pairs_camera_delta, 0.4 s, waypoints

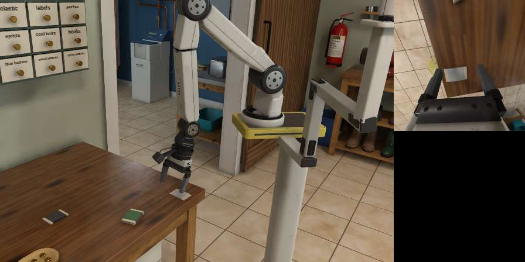R -75 163 1128, -27 93 24, -80 -36 48, 68. Camera 1401, 5 -93 -37

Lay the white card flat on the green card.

position x=+27 y=+6 z=+29 rotation rx=-6.8 ry=+2.5 rz=-1.4
